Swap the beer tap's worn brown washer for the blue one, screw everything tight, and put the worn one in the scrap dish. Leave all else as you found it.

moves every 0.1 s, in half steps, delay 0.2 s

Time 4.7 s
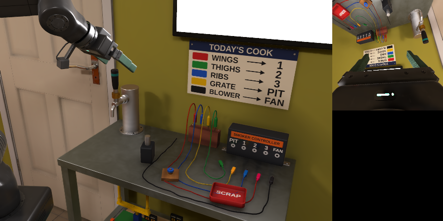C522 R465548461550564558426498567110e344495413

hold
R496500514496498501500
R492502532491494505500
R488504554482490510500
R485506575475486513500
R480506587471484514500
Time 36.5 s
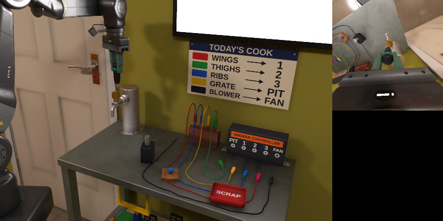C522 R453570527500600500436500576029e394498457

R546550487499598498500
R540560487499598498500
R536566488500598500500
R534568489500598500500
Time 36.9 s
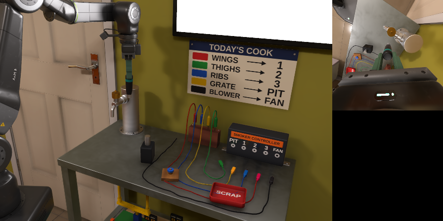C522 R465577525500600500499500600027e400501460

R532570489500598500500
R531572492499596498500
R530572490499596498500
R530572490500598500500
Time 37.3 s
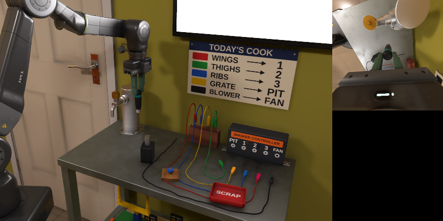C522 R473593523500600500566500575027e407504465

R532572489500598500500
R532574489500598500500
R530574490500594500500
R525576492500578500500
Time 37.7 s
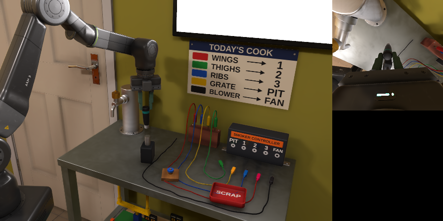C522 R480609521500600500599500513027e414510470

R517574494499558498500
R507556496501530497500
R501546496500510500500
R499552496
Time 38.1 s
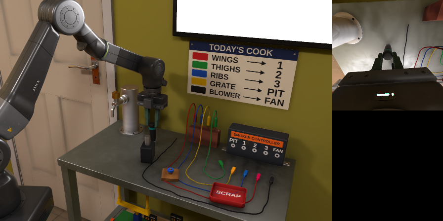C522 R486624520500600500589500454028e422516475

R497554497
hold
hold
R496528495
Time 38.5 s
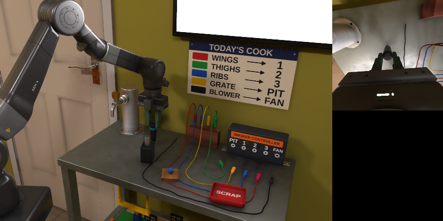C522 R486625520501600502588500453028e423517475

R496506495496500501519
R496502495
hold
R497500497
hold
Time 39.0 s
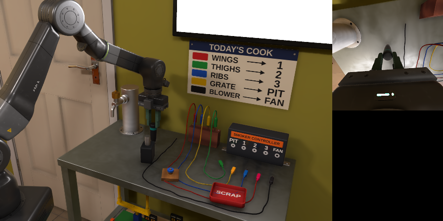C522 R486625520500600501588500452028e422516474

hold
hold
hold
R497498499
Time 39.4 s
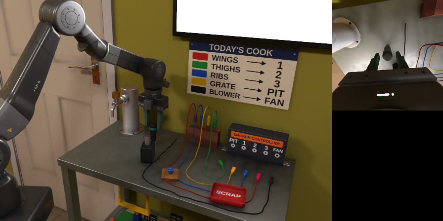C522 R486625519500600500588500453047e422517474

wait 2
R497460499
R497422499500506500500
R489410499500528500500
R478422503500554500500
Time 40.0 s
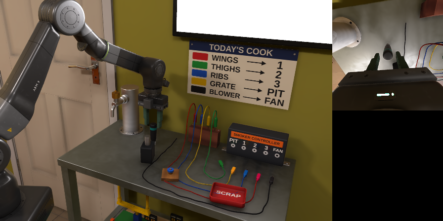C522 R486622520500600500588500453047e421515474

R470432506500576500500
R468440506500588500500
R466444507500592500500
R466446505500594500500
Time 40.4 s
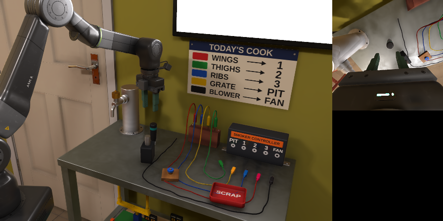C522 R483605520500600500566500425047e415509469

R466446505500594500500
R466448507500594500500
R463454508500594500500
R461460509500594500500
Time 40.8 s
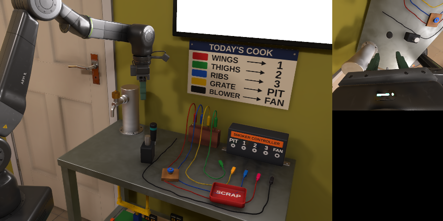C522 R476593522500600500502500400047e408505465

R458468507501594502500
R456474508502594499500
R453484509500594500500
R449494511500594500500
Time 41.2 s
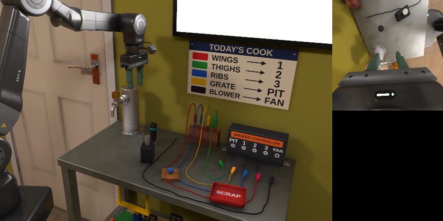C522 R468585524500600500438500422047e403502462

R447510511500594500500
R444522510500592500500
R449538511500580500500
R458548507500564500500
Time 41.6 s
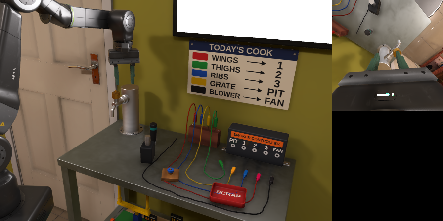C522 R457584527500600500402500480047e397500461

R476548504500536500500
R492540501502512499500
R499524498
R499512498500500500460
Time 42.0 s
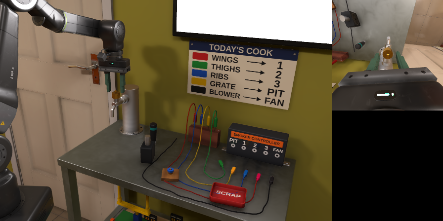C522 R449593528500600499404500526047e395500462

R499502498500500500460
R497500499500500500460
hold
R497498499500500500470
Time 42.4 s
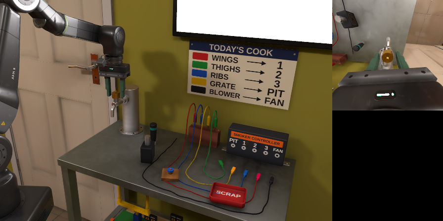C522 R449597529500600500404500527047e396500463

hold
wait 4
R497498499500454500500
R497498499500406500500
R497498499500388500500
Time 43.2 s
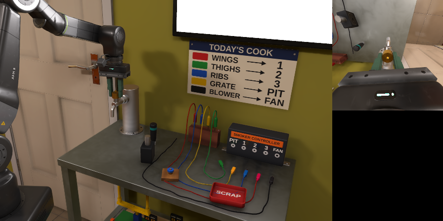C522 R449597528500600500403500524029e396500463

R497498499500388500500
R497498499500388500500
R497498499500388500500
R497498499500386500500
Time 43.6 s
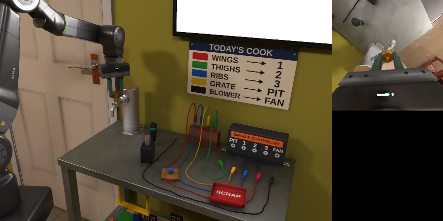C522 R449597528500600500416500445029e395500463

R499498498500386500500
R499498498500388500500
R499498498500388500500
R497498499500388500500
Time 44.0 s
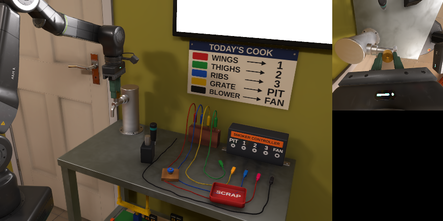C522 R449597528500600500485500401029e395500463

R497498499500388500500
R498498501500386500500
R498498501500386500500
R498498501500388500500
